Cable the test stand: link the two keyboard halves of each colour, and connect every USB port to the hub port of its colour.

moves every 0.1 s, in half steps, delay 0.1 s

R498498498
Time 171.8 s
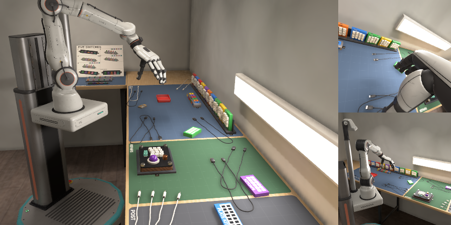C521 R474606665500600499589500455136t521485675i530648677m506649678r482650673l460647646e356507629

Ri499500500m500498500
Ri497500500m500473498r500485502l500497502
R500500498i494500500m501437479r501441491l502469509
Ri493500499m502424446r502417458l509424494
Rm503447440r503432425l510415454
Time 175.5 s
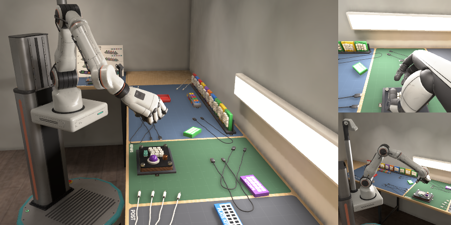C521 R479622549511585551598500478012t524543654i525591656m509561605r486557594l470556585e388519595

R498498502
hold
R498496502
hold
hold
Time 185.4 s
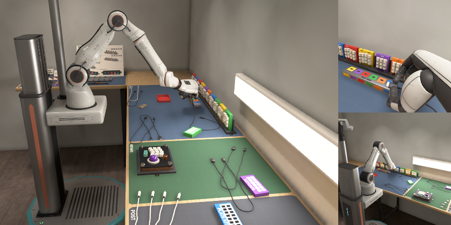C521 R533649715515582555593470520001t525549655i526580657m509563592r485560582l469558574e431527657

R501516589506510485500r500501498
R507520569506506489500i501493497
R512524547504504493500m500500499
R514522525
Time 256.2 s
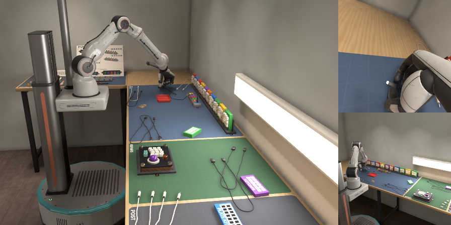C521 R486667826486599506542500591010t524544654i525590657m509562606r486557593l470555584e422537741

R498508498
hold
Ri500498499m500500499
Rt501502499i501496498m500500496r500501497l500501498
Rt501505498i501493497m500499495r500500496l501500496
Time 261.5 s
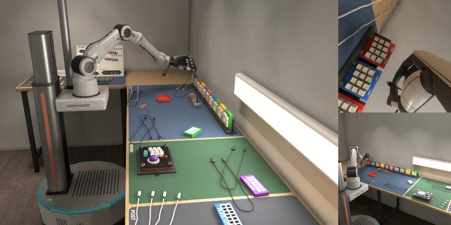C521 R553630823587523456545503589000t525552655i527578655m509564590r485561579l469560572e422551757

R510512499
Rt503517490i502488494m500500499
Rt502512493i501492497m500500498r500501499l500500499
R500498498t502509495i500496499
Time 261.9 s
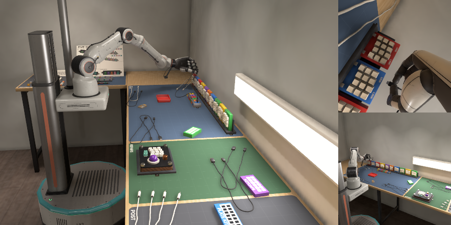C521 R555632823587521456545502589000t525552655i527578655m509564589r485561579l469560572e424556758

hold
R500502498500506498500l501500500
R498506500500514496500m500500501
R498510502498518496500t502509494i501495498
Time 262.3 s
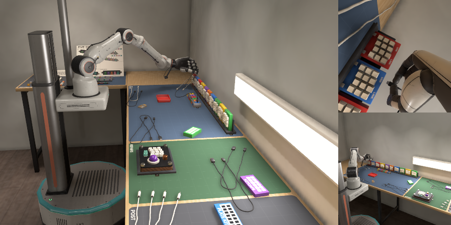C521 R555633823586521453548501588000t525552655i526578656m509564588r485561579l468560571e424557759

R498512500498518496500t502511493i501494497l501500501
R498510498498514498500t502509494i501496498
R496506499t502511494i501495498
R498502498t502509495i501496499
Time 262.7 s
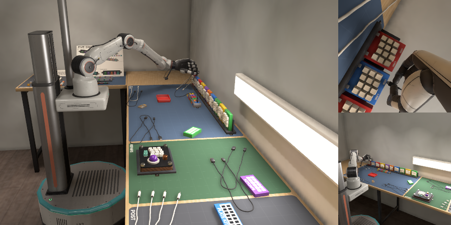C521 R555635823580518443558502582000t525552655i527578656m509564589r485562579l468560572e425566763

R500502498
Rt502510494i500494498
R502500498t503512493i501492496
R500500498502502500500t503514492i502491495
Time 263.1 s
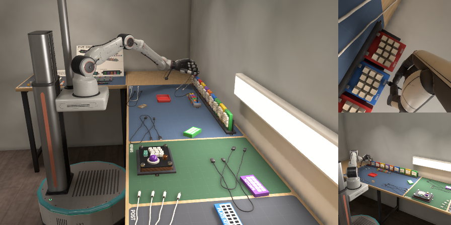C521 R555635823580518443558502582000t524552655i526578656m509564589r485562579l468560572e425567764

R498502498502506500500t503515491i502489495
R498502498500500500500t503517490i502488494
R498504498500490500500i502487494
R498504496
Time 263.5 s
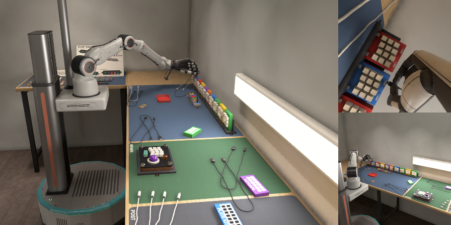C521 R556636823580518443558502582000t524552655i526578656m509564589r485562579l468560572e425568764

R498504496500500500500t504518490
R498506498500504500500
hold
hold
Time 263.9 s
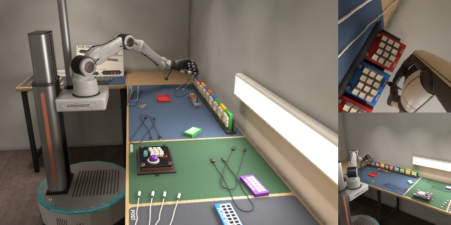C521 R555636823580518443557501582000t524552655i526578656m509564589r485562579l468560572e425567763

R496500497502500502500
R494496497502502502500
hold
R496502499
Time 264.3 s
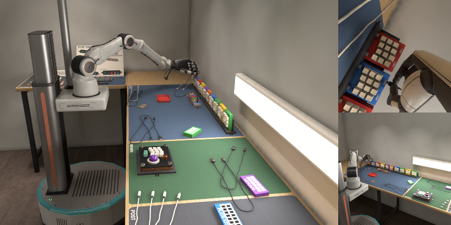C521 R555635823580520443558501581000t525553655i526578656m509564589r485562579l468560572e425567763

R498502498
R500502498
hold
R500502498
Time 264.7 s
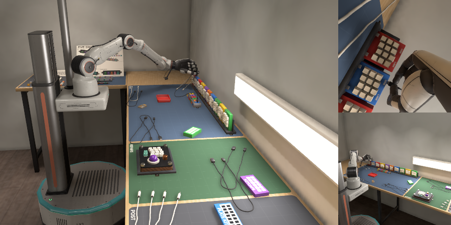C521 R555635823580519443558501581000t525553655i526578656m509564589r485562579l468560572e425567764

R500504498500504502500
R498504498500506500500
R498504498502498500500
R498506496500488500500
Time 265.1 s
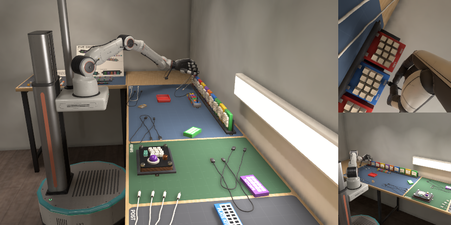C521 R555636823578519441560501580000t525553655i526578656m509564589r485562579l468560572e425569764

R497506494500492500500
R498508496500502500500
hold
R498508498500502502500
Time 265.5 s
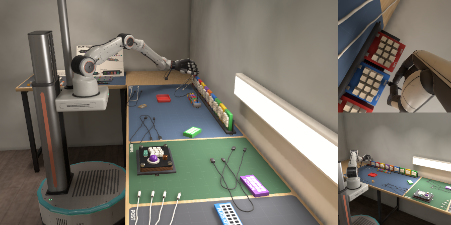C521 R555636823580519443557501582000t524553655i526578656m509564589r485562579l468560572e425567763

hold
hold
R498504498
R500500498
R500500496t504518489i502488495
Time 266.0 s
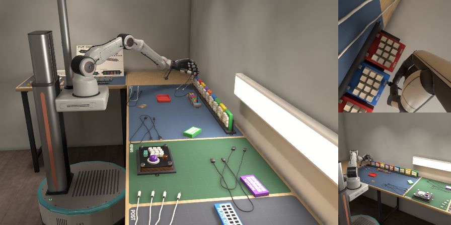C521 R555636823580520443558501582000t524553655i526578656m509564589r485562579l468560572e425567764

hold
hold
hold
hold
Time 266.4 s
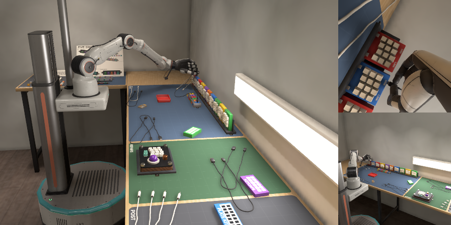C521 R555636823580520443558501582000t525553655i526578656m509564589r485562579l468560572e425567763

hold
R500502498
hold
R498504496
R498506496
hold
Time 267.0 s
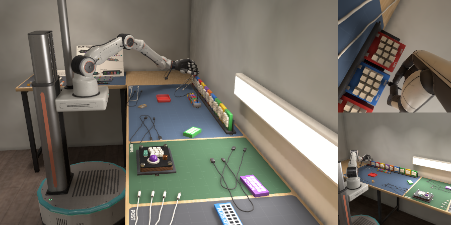C521 R555636823580520443558501582000t524553655i526578656m509564589r485562579l468560572e425567763

hold
R500500496
R500496498
hold
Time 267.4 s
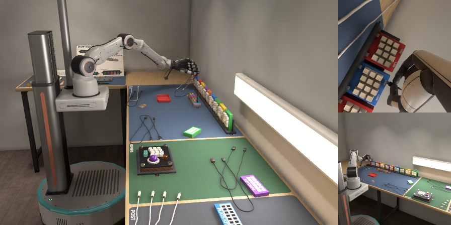C521 R555636823580520443558501582000t525552655i526578656m509564589r485562579l468560572e425567763

R498496496
hold
R500498496t504517489i502491496
R500502496t504512492i501495498m500500499l500500499
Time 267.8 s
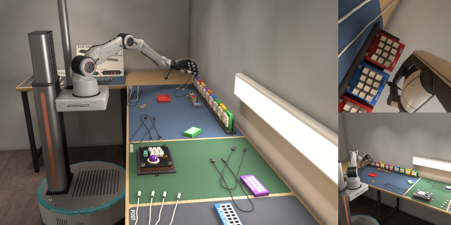C521 R555635823580520443558501582000t525553655i526578656m509564589r485562579l468560572e425566763

Rt503510494i501496499
R498504498t503512493i501494498l501500500
R498506498t503513492i501492497m500500501
Rt503515491i501491496
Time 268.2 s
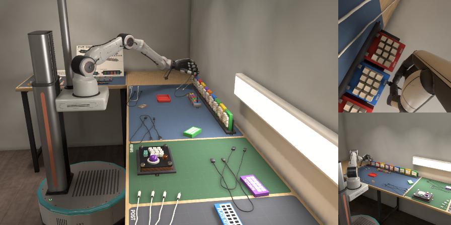C521 R555636823580520443558501582000t525553655i527578656m509564588r485561579l468560571e425567763

R498506496t503516490i502489495
Rt503518489i502488494
hold
hold
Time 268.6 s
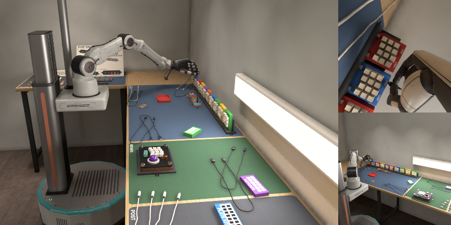C521 R555636823580520443558501582000t525553655i526578656m509564589r485562579l469560572e425567763

hold
hold
hold
R498498498
R498496498
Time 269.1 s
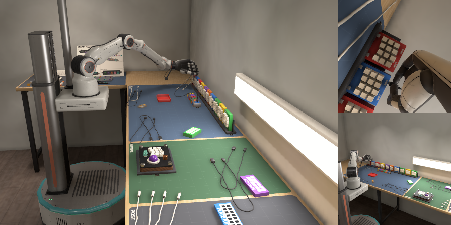C521 R555636823580520443558501582000t525553655i526578656m509564589r485562579l469560572e425567763

R498496496500490498500
R497496494500480498500
R497496492502480500500
R499498494502484502500
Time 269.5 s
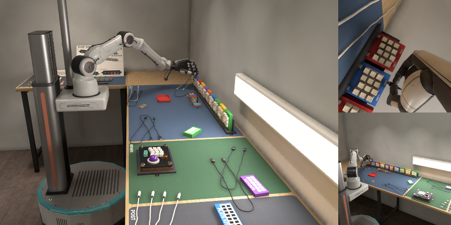C521 R555636823585519451550501586000t525553655i526578656m509564589r485562579l469560572e425563761

Rt503516490i502490496
R498498496500498500500t503517489i502489495
Rt503518489i502488495
hold
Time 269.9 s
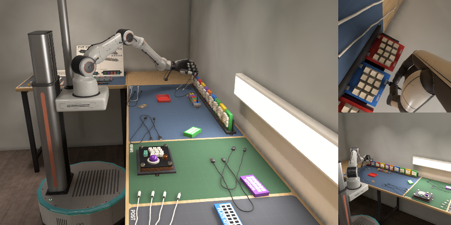C521 R555636823587520455545501589000t525553655i526578656m509564589r485562579l469560572e425559759

Rt502514491i501492497m500500499
Rt502512492i501495498
Rt501509494i500497499
hold
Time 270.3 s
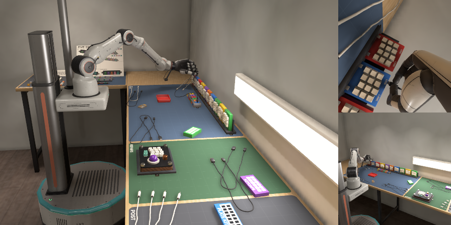C521 R555636823587520455546501589000t525553655i526578656m509564588r485562579l469560572e425559759

hold
Ri501495499m500500501
R500500498
hold
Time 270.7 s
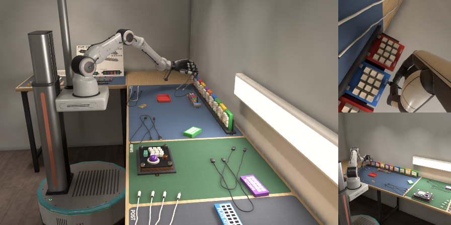C521 R555636823587520455546501589000t525553654i526579656m509564589r485562579l469560572e425559759

Rt502509495i501494498
R498502498t502511494i501492497
Rt502512493i501491496
R498502498t503514492i502490495
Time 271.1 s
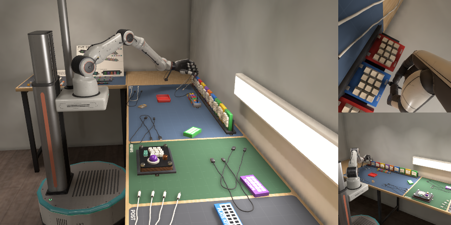C521 R555636823587520455546501589000t525553654i526579657m509564589r485562579l469560572e425559759

Rt503515491i502488494
R498502498t503517490i502487493
hold
hold
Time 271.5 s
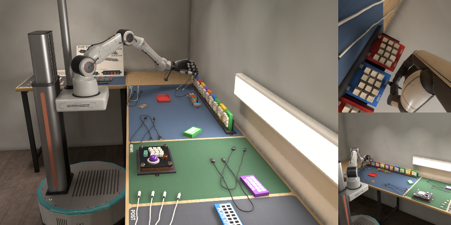C521 R555636823587520455546501589000t525553654i526578656m509564589r485562579l469560572e425559759

R498500496500496500500t504518489i503486493
R498500496500492500500t504519488i503485492
R498500496500488500500
R498502496500488500500t503520488
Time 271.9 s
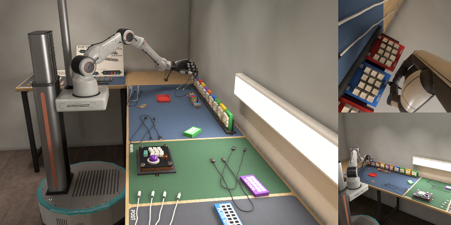C521 R555636823589520459542501591000t525553654i526578656m509564589r485562579l469560572e425558758

R498504496500492500500
R498506496
R498508498
R498510498
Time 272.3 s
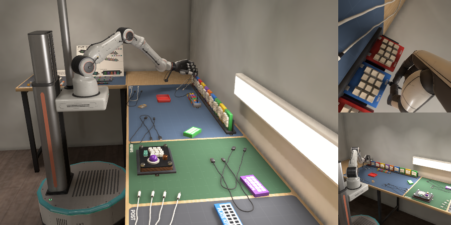C521 R555637823591520463538501593000t525553654i526578656m509564589r485562579l469560572e426556757

R498510496
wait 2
Rt505523486i504482490
R498510498t505523485
R498512498i504481489
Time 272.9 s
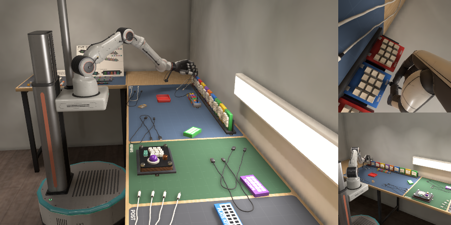C521 R555637823591520463538501593000t524553654i526578656m509564589r485562579l469560572e426556757

R498514496t505524485
R498516496
R498518496
hold
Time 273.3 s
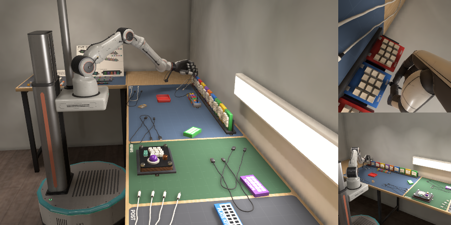C521 R555637823591520463538500593000t524553654i526578656m509564589r485562579l469560572e426557757

hold
R498512498500502502500
R498508498500504502500
R498502498498504500500
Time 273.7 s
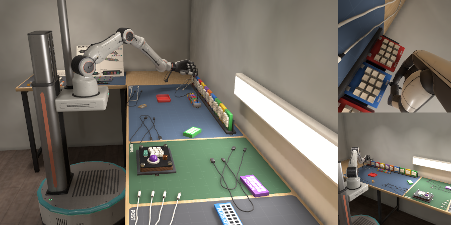C521 R555637823590520463538500592000t524553654i526578656m509564589r485562579l469560572e426557757

R498498498
hold
R500498496
hold
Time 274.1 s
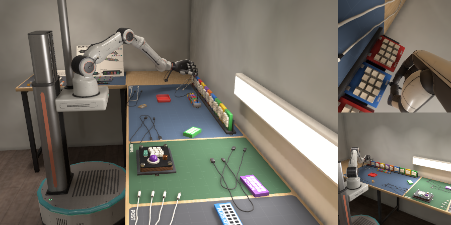C521 R555637823590520461540501592000t524553655i526578656m509564589r485562579l469560572e426557757

R500500496
hold
R498502496
hold
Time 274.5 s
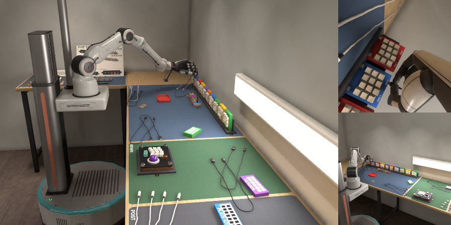C521 R555637823590520461540501592000t524553655i526578656m509564589r485562579l469560572e426557757

R498504496
R500506496
R500508498
hold
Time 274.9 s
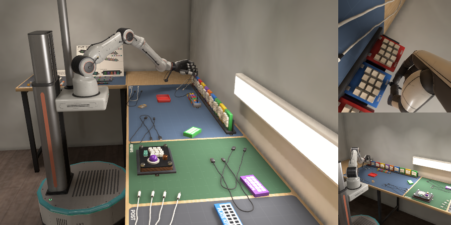C521 R555637823590520461540501592000t524553655i526578656m509564589r485562579l469560572e426557757

hold
R498502496500504500500
R498500496500508500500
R500498498
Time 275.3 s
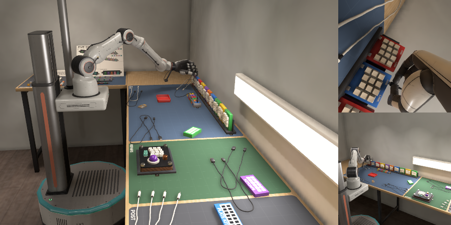C521 R555637823589520459541501591000t524553655i526578656m509564589r485562579l469560572e425558758

R498496496
hold
R498496496
Rt505524484i504482490
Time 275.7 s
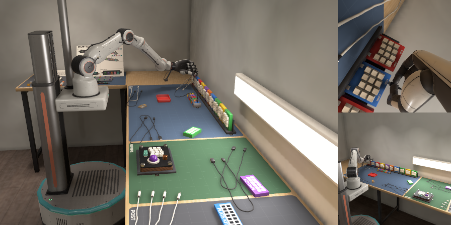C521 R555636823588520458543501590000t525553655i526578656m509564589r485562579l469560572e425558758

Rt505523485i503484491
Rt504519488i502488494m500501498r500501499
Rt503514491i500491496r500501498l500501499
Rt503515490i499489495r500500499
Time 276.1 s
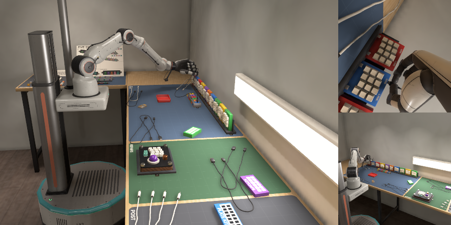C521 R555636822588520458543501590000t526553655i528578656m509565588r486562579l469560572e425558758

Rt504517489m500500501l501500500
Rt503516490i502490496l501499501
Rt502512492i501494498
Rt502515491i501492497
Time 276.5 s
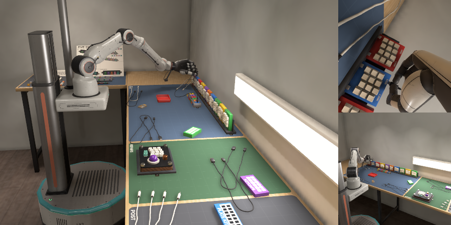C521 R555636823588520458543501590000t527553655i527578656m509565588r486562578l468560571e425558758

Rt502514491i501493497
Rt502513492i501494498m500499500r500500501
hold
hold
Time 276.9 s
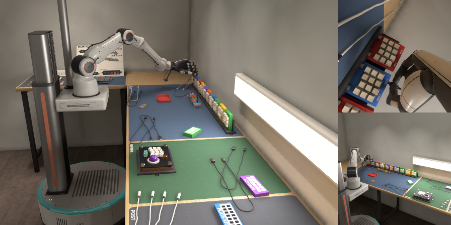C521 R555636823588520458543501590000t526553655i527578656m509564588r486561579l468560571e425558758

Rt502515490i501491496
Rt502517489i501489495
Rt502513492i501493498r499500499
hold
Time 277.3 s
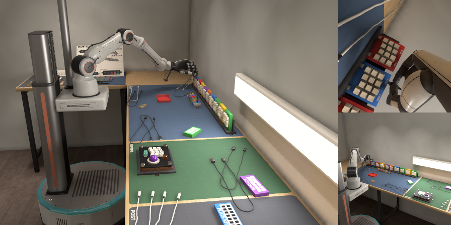C521 R555636823588520458543501590000t526553655i526578656m509564588r486561579l468560572e425558758

hold
Rt502512492
hold
hold
